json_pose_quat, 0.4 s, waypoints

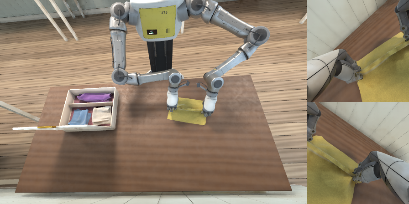R 574 75 36, -1 0 -100, 98 -20 -1, 0, tips 17 44 136, 27 55 136, 6 56 136, -11 52 132. L 615 271 34, 0 0 -100, -98 20 0, 0, tips 17 -43 135, 24 -56 136, 6 -54 136, -11 -52 131. Base. Camera 997 13 999, -44 -7 -89, 2 100 -9
{"right": {"position": [0.574, 0.075, 0.036], "rotation": [0.003, -0.775, -0.632, 0.001], "gripper": 0.000, "thumb": [0.017, 0.044, 0.136], "index": [0.027, 0.055, 0.136], "middle": [0.006, 0.056, 0.136], "ring": [-0.011, 0.052, 0.132]}, "left": {"position": [0.615, 0.271, 0.034], "rotation": [0.001, -0.631, 0.776, -0.001], "gripper": 0.000, "thumb": [0.017, -0.043, 0.135], "index": [0.024, -0.056, 0.136], "middle": [0.006, -0.054, 0.136], "ring": [-0.011, -0.052, 0.131]}, "base": [0.000, 0.000, 0.000]}

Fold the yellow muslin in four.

{"right": {"position": [0.575, 0.075, 0.054], "rotation": [0.003, -0.775, -0.632, 0.002], "thumb": [0.020, 0.071, 0.125], "index": [0.022, 0.040, 0.130], "middle": [0.006, 0.050, 0.133], "ring": [-0.011, 0.052, 0.131]}, "left": {"position": [0.615, 0.271, 0.052], "rotation": [0.000, -0.631, 0.776, 0.000], "thumb": [0.020, -0.069, 0.125], "index": [0.021, -0.040, 0.130], "middle": [0.006, -0.048, 0.132]}}
